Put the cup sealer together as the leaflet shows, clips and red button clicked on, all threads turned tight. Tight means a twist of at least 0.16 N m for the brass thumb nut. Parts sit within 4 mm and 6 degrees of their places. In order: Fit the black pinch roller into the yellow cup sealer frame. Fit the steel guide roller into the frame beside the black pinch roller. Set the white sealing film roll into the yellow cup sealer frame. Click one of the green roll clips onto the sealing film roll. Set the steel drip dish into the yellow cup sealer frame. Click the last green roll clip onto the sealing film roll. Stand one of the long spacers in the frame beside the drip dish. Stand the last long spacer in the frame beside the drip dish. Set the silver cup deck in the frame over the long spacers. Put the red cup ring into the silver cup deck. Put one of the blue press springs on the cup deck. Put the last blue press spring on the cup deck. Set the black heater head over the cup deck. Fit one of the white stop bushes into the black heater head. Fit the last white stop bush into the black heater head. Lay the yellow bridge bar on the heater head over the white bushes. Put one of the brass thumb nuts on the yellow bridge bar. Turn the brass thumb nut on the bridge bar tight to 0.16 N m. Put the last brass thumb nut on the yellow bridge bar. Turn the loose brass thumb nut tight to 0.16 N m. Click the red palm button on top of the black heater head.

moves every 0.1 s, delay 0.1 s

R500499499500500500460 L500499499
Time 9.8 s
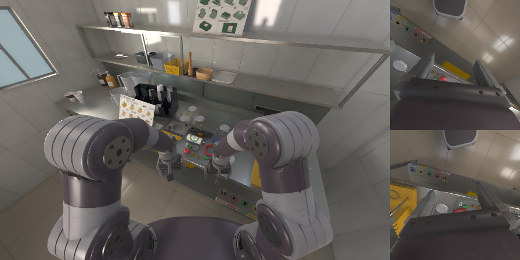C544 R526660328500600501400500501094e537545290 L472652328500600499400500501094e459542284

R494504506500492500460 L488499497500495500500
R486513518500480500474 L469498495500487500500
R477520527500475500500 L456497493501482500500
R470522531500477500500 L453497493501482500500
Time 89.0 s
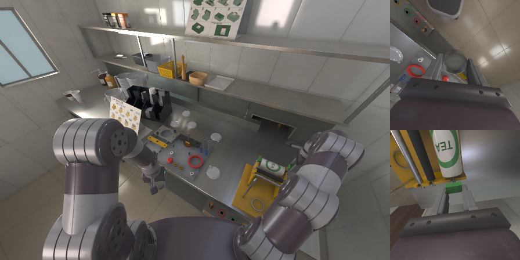C544 R638668345500600501551499586033e594574304 L452668322500600500400500490057e451548291

hold
hold
hold
R500499499
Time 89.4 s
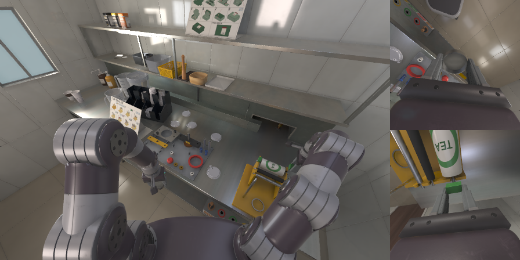C544 R638667345501600501551499586033e594574304 L453668322500600500400500490057e452548291

hold
hold
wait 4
R497498498
hold
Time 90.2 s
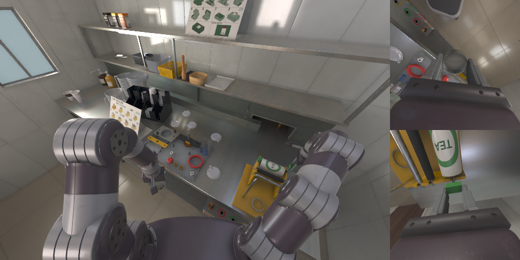C544 R638667345501600501551499586033e594574304 L453668322500600500400500490057e452548291

hold
hold
hold
R498513498
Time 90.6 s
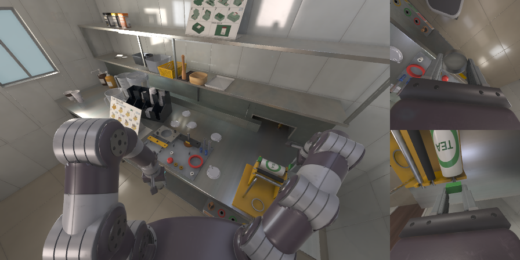C544 R638667345501600501551499586033e594574304 L453668322500600500401500490057e452548291

R497525497500501501500
R498522498
R499512499500500500500
R499507499
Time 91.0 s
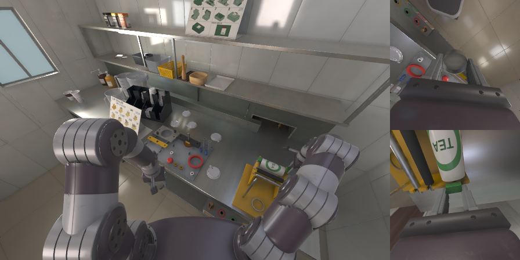C544 R637676344500600500552500585033e596578305 L453668322500600500401500490057e452548290

R498506498
hold
R498501498
hold
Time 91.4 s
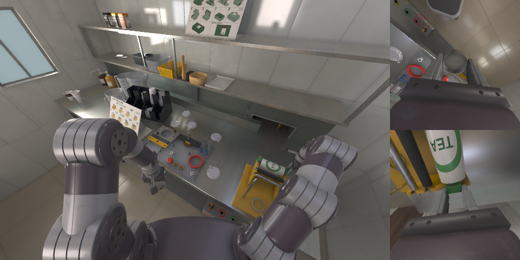C544 R638678344500600501552499585033e596580306 L453668322500600500401500490057e452548290

hold
R498501498
R498502498
R498504498
R499506498
R499508498
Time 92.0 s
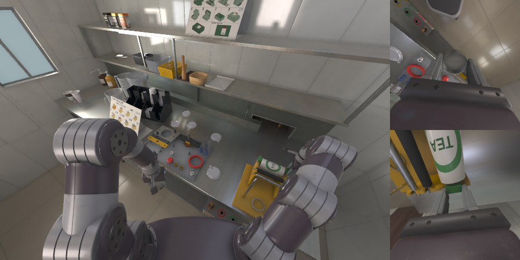C544 R638678345500600501552499585033e597580306 L453668322500600501401500490057e452548291

R498509498
R498510498
hold
hold
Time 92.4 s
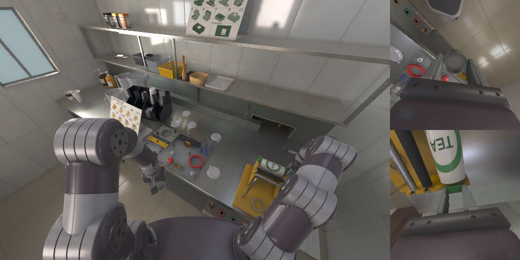C544 R638678345500600502552499585033e597580307 L453668322500600501400500490057e453548291

R499511498
R499513498
R499514498
R498515498
hold
R498515498
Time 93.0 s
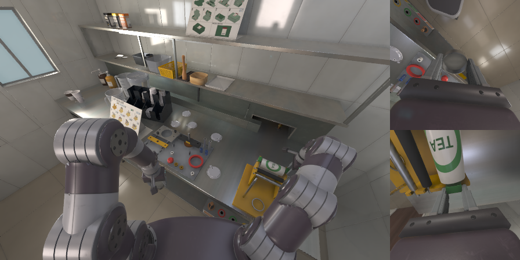C544 R639678345500600502552498585033e598581307 L453668322500600501400500490057e453548292

R498515498499500500500
hold
hold
R498511498
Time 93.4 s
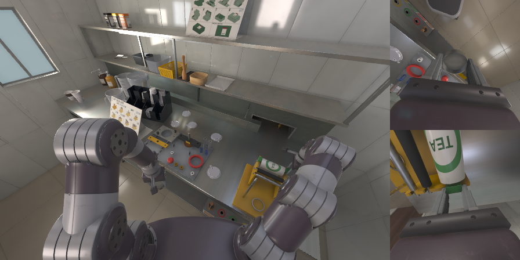C544 R639678346501600501552499586033e598581307 L453668322500600501400500490057e453548292

R498506498
R498502498
R498499498
R498498498
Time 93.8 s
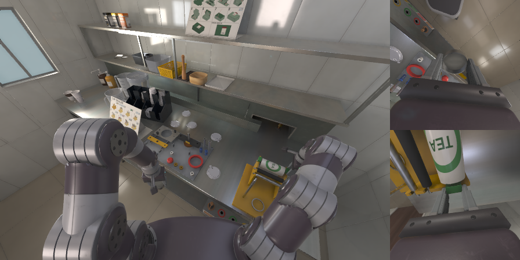C544 R638678345500600501552499586033e596580306 L453668322500600500400500490057e452548291

hold
hold
R498497498
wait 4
R498498499500500500500
hold
hold
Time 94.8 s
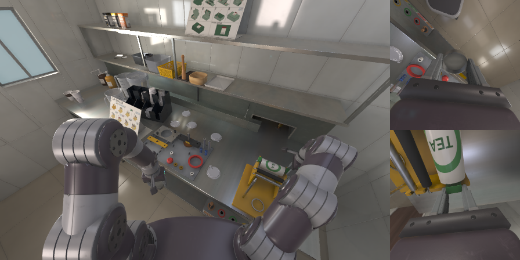C544 R637678344501600501552499585033e596580305 L452668322500600500401500490057e451548290

hold
R499498498500500500515
hold
R499498499
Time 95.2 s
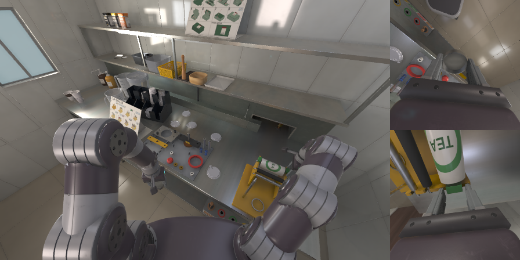C544 R638678344500600501552499585048e596580306 L452668322500600500401500490057e452548290

hold
R499494499 L508503501500503500500
R499480499 L528511506500509500500
R494466499499499500500 L546518511500515500500
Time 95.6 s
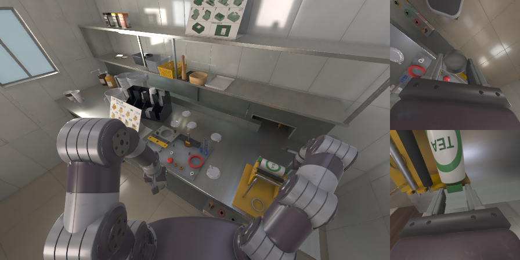C544 R637676344500600501552499585048e596579306 L456669323500600500400500493057e453548291

R481460499499497500500 L553521512500517499500
R467459498500494500500 L555521512500518498500
R456462498500492501500 L553520511501518498500
R450465497500491501500 L553520511501518499500
